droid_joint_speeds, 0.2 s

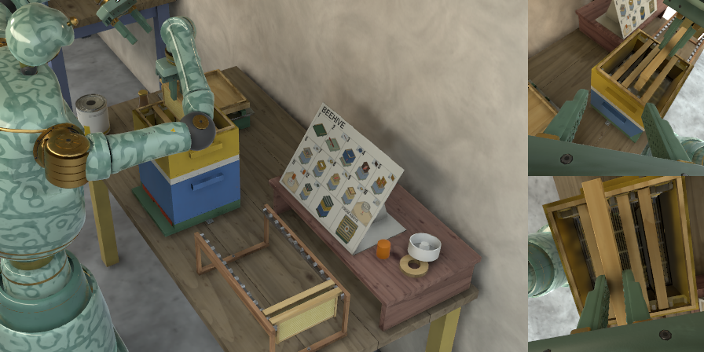R joints 92 7 -62 89 134 -137 40, 481 28 383, 0 15 -99, 100 0 0, 17. L joints 86 78 -55 118 135 -74 0, 476 250 458, 38 -66 -64, -87 -50 0, 62. Torso joints 271. Base. Camera -294 -1726 1664, 39 66 -64, 86 -51 0

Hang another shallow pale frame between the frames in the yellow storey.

[-0.36, 0.01, -0.05, 0.10, -0.36, 0.05, -0.13, 1.00, 0.00, 0.00, 0.00, 0.00, -0.01, 0.00, 0.00, 0.43, 0.002, 0.000, 0.000, 0.00]
